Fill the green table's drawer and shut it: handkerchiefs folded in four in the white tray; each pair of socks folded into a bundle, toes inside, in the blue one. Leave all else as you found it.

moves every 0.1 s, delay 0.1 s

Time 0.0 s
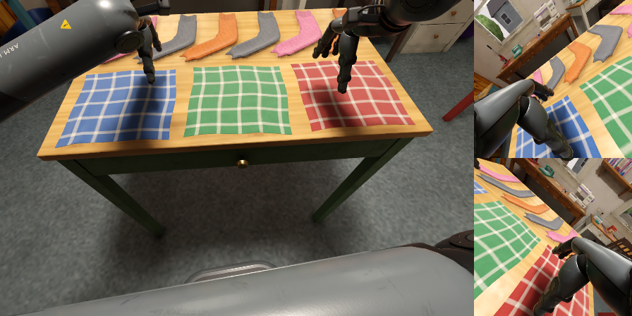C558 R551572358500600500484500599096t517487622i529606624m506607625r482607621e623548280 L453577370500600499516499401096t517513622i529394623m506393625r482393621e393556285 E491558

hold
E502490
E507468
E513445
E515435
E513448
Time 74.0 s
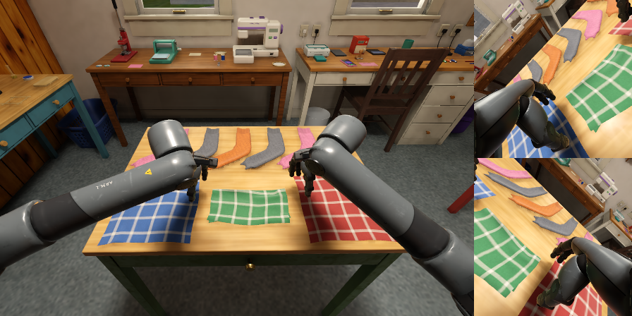C541 R547615362502599484485516597076t517501623i528593625m506593625r487540566e603595279 L473617358495598483488483402076t517499623i528407625m506407625r487460567e401577286 E495541

hold
R492500500501500500500t500502500 L494500500t500498500
R484500499t500506501i500498500m500498500 L488500500501499500500t500493501i500502500m500502500r500500499
R479500499501501500500t500503500 L484500501502499500500t500498500r500501500
R477500500502501500500t500504500m500498500 L483500501t500495500m500502500r500500499
R475501500t500509500i500495501m500495500r500501498 L482500501502499500500t500501500i500502500m500502500r500500501
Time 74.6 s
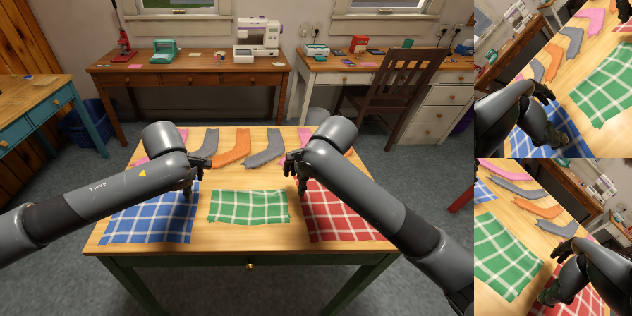C541 R542615362502599485485515598071t517504624i528592625m506592625r487540566e601596281 L469617358495599484489484402070t517495624i528409625m506408625r487460566e398577284 E495541

R473501500501501500500t500499500i500498500m500499500r500501500 L481501501i500501500m500501500
R472501500502501500500r500500501 L479501501502499500500
R470501500502501501500 L478501501502499500500
R469501499502501501500i500501500 L477501501502499500500
R468501499502501500500 L477501501502499500500
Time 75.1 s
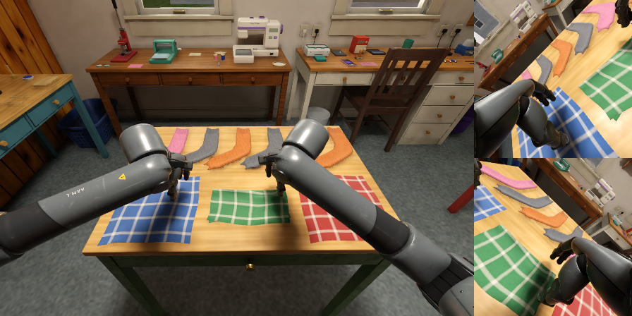C541 R527615362502599488487512598068t517505624i527589625m506590625r487540567e593598287 L458617359495599488490487401070t516496624i528410625m506410625r487460567e393576277 E495541

R468502499502501500500 L477502501502499499500
R467502499502501500500 L477502500502499499500e488494485
R467502499503501500500 L477502500503499500500e488492485
R467503499503501501500 L477503500503499500500
R467504499502501501500 L477504500502499500500
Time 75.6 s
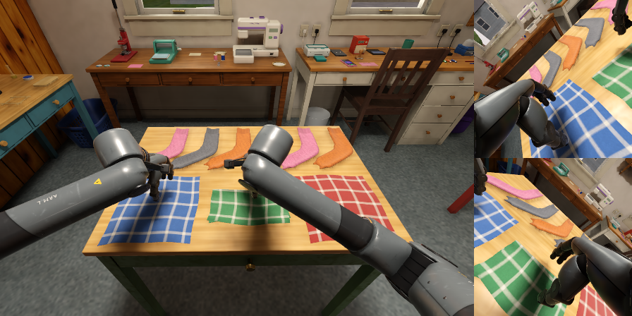C541 R510616362502600492489508599069t517504624i527590625m506590625r487540567e582600293 L446618360496600492492492401070t516496624i528410625m506410625r487460567e386573269 E495541

R468503499502501500500 L477504500502499500500
R468503498503501500500 L477503500503499500500
R468504498503501501500 L478504499
R469504497502501501500 L479504499502499499500
R471504498502501500500 L479504499503498499500
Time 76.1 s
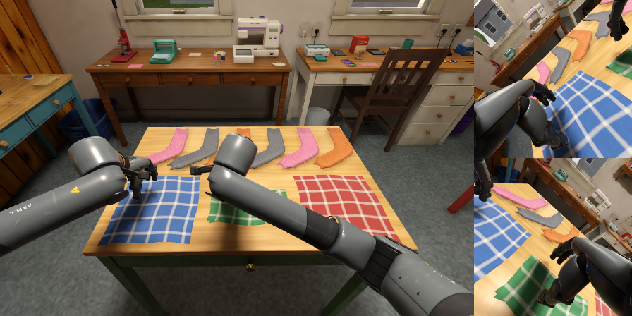C541 R492618361500600497491503600069t517504624i527590625m506590625r487540567e570601297 L434621359496600496494496400070t516496624i528410625m506410625r487460567e382571262 E495541

R472505498502501500500e481497506 L480505498
R472505498502501501500e482497506 L482505498502499500500
R474505497502501501500 L482505499
R475505497502501500500 L484507498
R477508498 L485508499
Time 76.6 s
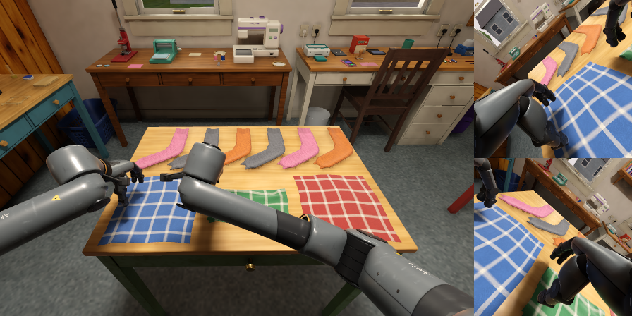C541 R476621360500600500493500600069t517504624i527590625m506590625r487540567e557599300 L422623359497600500496500400070t516496624i528410625m506410625r487460567e378568254 E495541

R479511498 L486511499
R481513498e490495504 L487512499
R483513498e494491507 L489511499
R486512499e493493505 L490510499
R488511499 L492509499
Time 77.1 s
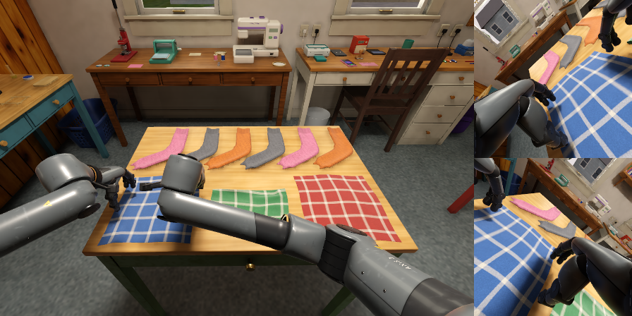C541 R466627359500600501493499600069t517504624i527590625m506590625r487540567e552597301 L416629358498600500496500400070t516496624i528410625m506410625r487460567e378569252 E495541

R492509499 L495508499
R497507499 L498507500
R501507500 L500507500
R501508500 L501508500
R501509500 L501509500
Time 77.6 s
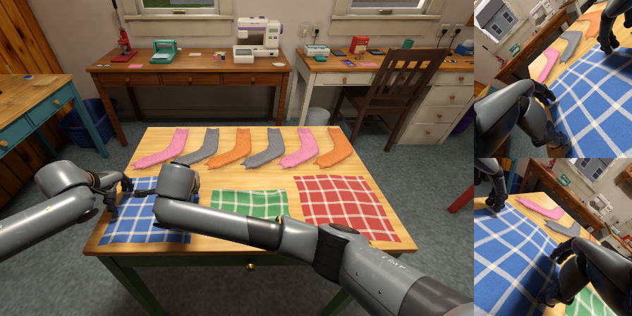C541 R463631359500600501493499600069t517504624i527590625m506590625r487540567e549597301 L413633358497600500496500400070t516496624i528410625m506410625r487460567e378570251 E495541

R500509499 L500508500
R500508500 L500507500501500500500
R500506500 L500506500
hold
hold
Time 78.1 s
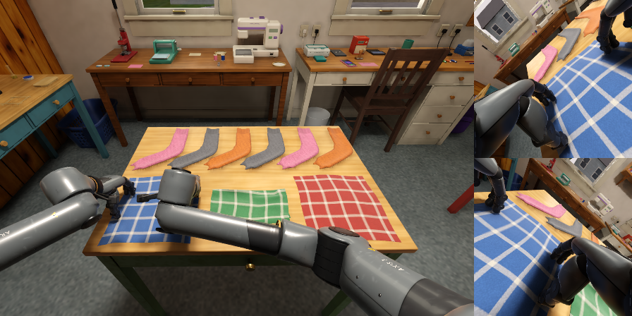C541 R463635359500600502493498600069t517504624i527590625m506590624r487540567e549598300 L413637358497600501496500400070t516496624i528410625m506410625r487460567e379573251 E495541

Rt500499500
hold
Rt500502500i500498500m500497501 Lt500498500i500503500m500503500
R500504500498500500500t500505500i500496500m500495501 L500502500500500498500t500495500i500505500m500505500
R500503500497500500500 L499502500501500497500
R500504499497500500500t500505500i500496500m500495500 Li500505500m500505500
Rt500504500i500496500m500495500 Lt501495500i500505500m500505500
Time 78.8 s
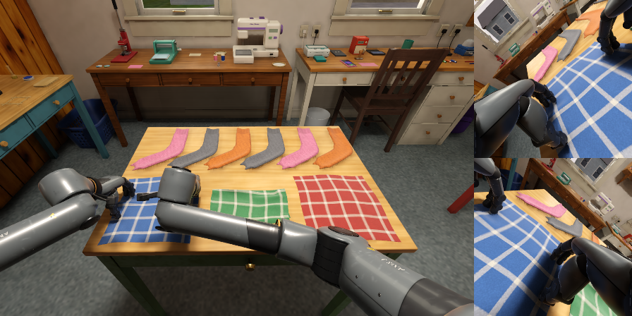C541 R463635359500600500493500600061t517508624i527586625m506587624r487540567e549598301 L413637358500600501496501400063t516494623i527415625m506415625r487460567e378572251 E495541

Rt500504500i500496500m500495500 Li500505500m500505500
R500504500t500504500i500495500m500495501 Lt500495500i500505500m500505500
Rt500504500m500495501 Lt500494500i500505500m500505500
Rt500504500i500495500m500495500 L500502501i500505500m500505500
Rt500504500i500495500m500495500 Lt500494500i500505500m500505500
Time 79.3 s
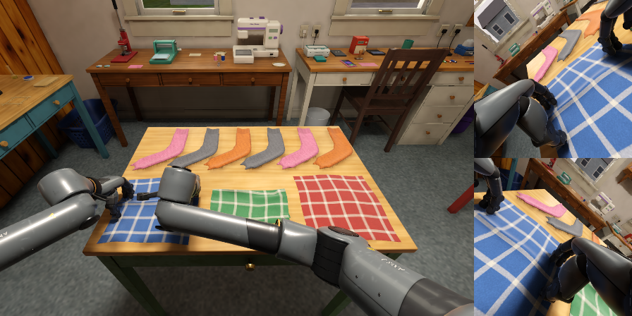C541 R462635359500600500493500600051t517514624i527581625m506582624r487540567e549598301 L413637358500600501496501400053t516491623i526422625m506422625r487460567e378572251 E495541

Ri500495500m500495500 Lt501494500i500505500m500505500
Rt500503500m500495500 Li500505500m500505500
Rt500504500i500495500m500496500 Lt501494500i500505500m500505500
Ri500495500m500496500 Lt500494500i500505500m500505500
Rt500504500i500495500m500496500 Li500505500m500505500
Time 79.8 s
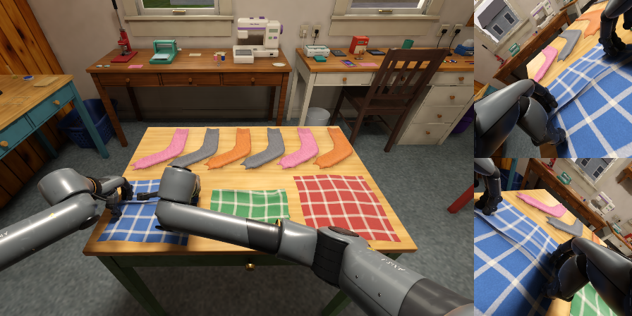C541 R462635359500600500493500600040t517519624i526577625m506574624r487540567e549598301 L413637358500600501496501400040t517487623i526431625m506430625r487460567e378572251 E495541

Rt500504500i499495500m500496500 Lt500494500i500505500m500505500
Rt500504500i499495500m500496500 Lt500494500i500505500m500505500
Rt500504500i499495500m500496500 Lt501494500i500505500m500505500
Rt500504500i499494500m500496500 Lt501494500i499505500m500505500
Rt500504500i499494500m500496500 Lt501493500i499505500m500505500
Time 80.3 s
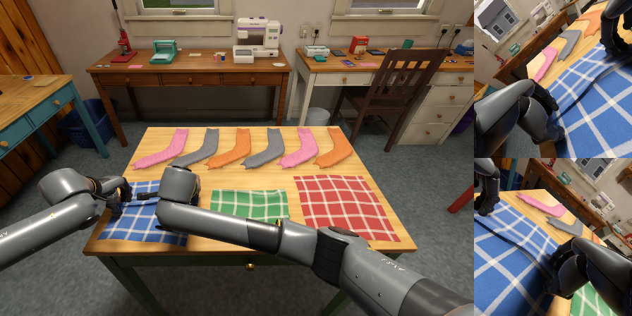C541 R462635359500600500493500600029t517525624i526572625m506568624r487540567e549598301 L413637358500600501496501400028t516483624i525438625m506438625r487460567e378572251 E495541

Rt500504500i499494500m500496501 Lt500493500i499506500m500505500
Rt500504500i499494500m500496501 Lt500493500i499506500m500505500
Rt500504500i499494500m500495500 Lt500492500i499506500m500505500
Rt500504500i499494500m500494500 Lt501492500i499506500m500506500
Rt500505500i499494500m500494500 Lt501491499i499507499m500506499
